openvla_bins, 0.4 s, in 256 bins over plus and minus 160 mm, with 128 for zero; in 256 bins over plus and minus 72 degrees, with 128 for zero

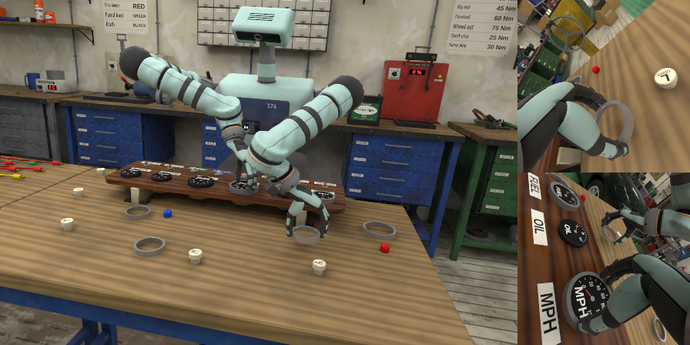R -39 25 934, -6 96 29, 47 28 -84, 63, tips 12 0 105, 20 77 106, 5 75 104. L 104 131 762, -6 95 30, -99 -2 -14, 58, tips 12 -5 104, 20 -75 105, 5 -75 105. Base. Camera 390, 6 -95 -30

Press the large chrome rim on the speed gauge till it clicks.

129 120 126 128 128 128 196 128 128 128 128 128 128 128 128 128 128 129 128 128 128 128 136 128 128 128 128 128 128 128 128 128 128 128 128
